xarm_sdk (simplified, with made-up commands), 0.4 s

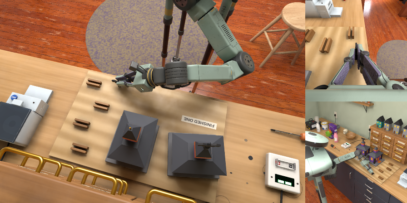R 654 -57 48, 21 -79 -58, -96 -26 1, 5. Base. Camera 920 242 713, -35 -21 -91, -51 86 -1
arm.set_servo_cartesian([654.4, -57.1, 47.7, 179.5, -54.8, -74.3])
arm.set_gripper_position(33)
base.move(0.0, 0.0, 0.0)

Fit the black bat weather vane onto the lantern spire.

arm.set_servo_cartesian([654.4, -57.1, 67.4, 179.5, -54.9, -73.3])
arm.set_gripper_position(1)
base.move(0.2, -0.1, 0.0)
